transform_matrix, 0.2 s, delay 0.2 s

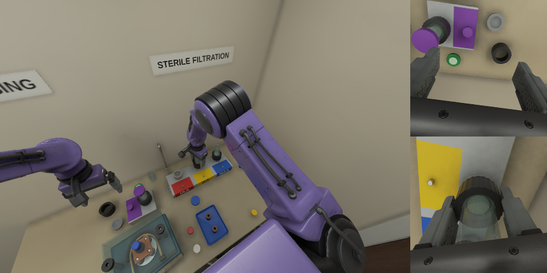R 526 -229 84, 0 0 -100, 94 34 1, 55. L 471 161 233, 0 0 -100, 7 100 0, 94. Base. Camera 121 -41 695, 63 -36 -69, -50 -87 0
right matrix: -0.341 0.940 0.005 0.526 0.940 0.341 0.003 -0.229 0.002 0.006 -1.000 0.084; gripper: 0.055
left matrix: -0.997 0.074 0.000 0.471 0.074 0.997 0.001 0.161 0.000 0.001 -1.000 0.233; gripper: 0.094
base: 0.000 0.000 0.000

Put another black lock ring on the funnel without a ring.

right matrix: 0.585 0.811 0.006 0.525 0.811 -0.585 -0.002 -0.228 0.002 0.006 -1.000 0.082; gripper: 0.049
left matrix: -0.997 0.074 -0.001 0.471 0.074 0.997 0.001 0.161 0.001 0.001 -1.000 0.233
